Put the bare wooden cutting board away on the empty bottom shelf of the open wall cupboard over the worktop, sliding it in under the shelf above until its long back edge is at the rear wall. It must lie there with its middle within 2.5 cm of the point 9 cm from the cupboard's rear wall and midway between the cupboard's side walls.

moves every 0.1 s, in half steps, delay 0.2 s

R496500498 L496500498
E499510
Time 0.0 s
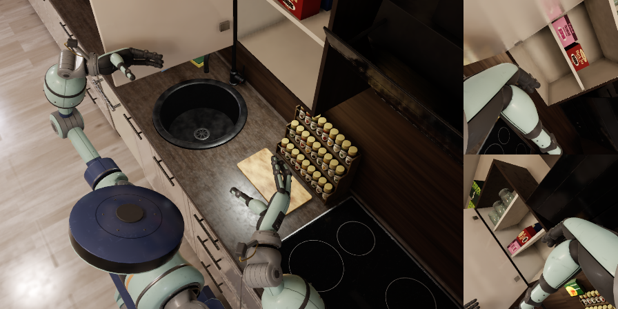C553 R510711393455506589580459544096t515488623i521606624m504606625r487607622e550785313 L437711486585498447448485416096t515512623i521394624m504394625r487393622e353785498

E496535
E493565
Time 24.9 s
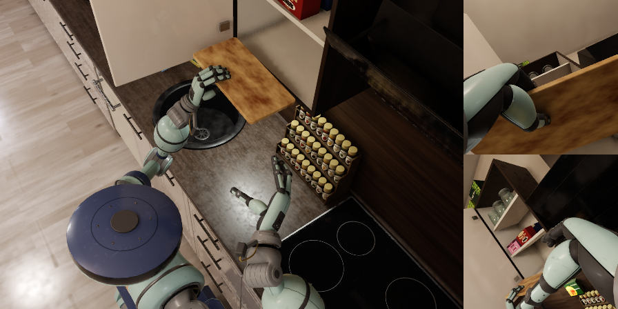C553 R510711393455506589580459544096t515488623i521606624m504606625r487607622e550785313 L493739505592475531521596517009t515468625i521443625m505444626r488443622e421849503

hold
hold
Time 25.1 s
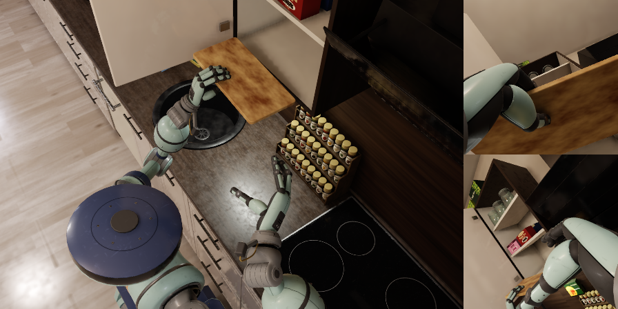C553 R510711393454506589580459544096t515488623i521606624m504606625r487607622e550785313 L493739505592475531521596517009t515468625i521443625m505444626r488443622e421849503

L492494496
hold
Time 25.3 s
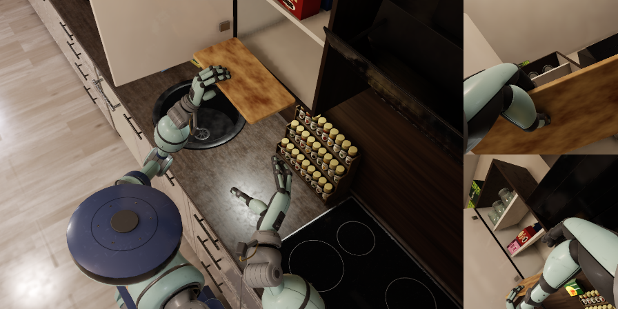C553 R510711393454506589580459544096t515488623i521606624m504606625r487607622e550785313 L493739505592475531521596517009t515468625i521443625m505444626r488443622e421849503

hold
hold
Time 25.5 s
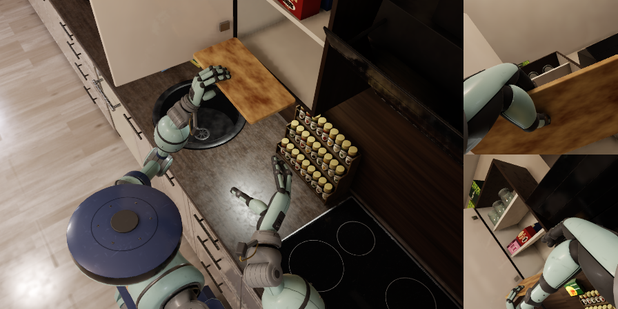C553 R510711393454506589580459544096t515488623i521606624m504606625r487607622e550785313 L493739505592475531521596517009t515468625i521443625m505444626r488443622e421849503

L518500509497502492500
L542502522494502487500
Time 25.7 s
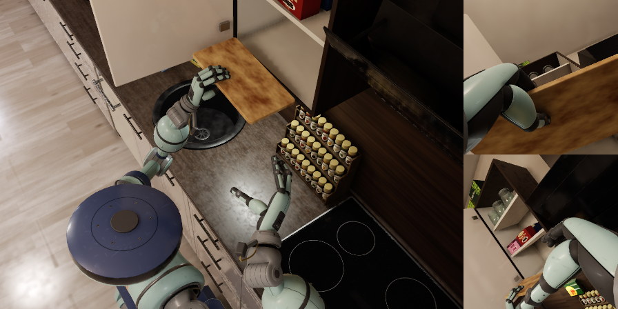C553 R510711393454506589580459544096t515488623i521606624m504606625r487607622e550785313 L492739505592475531521596517009t515468625i521443625m505444626r488443622e421849504

L556504530495500489500
L558506533497500492500
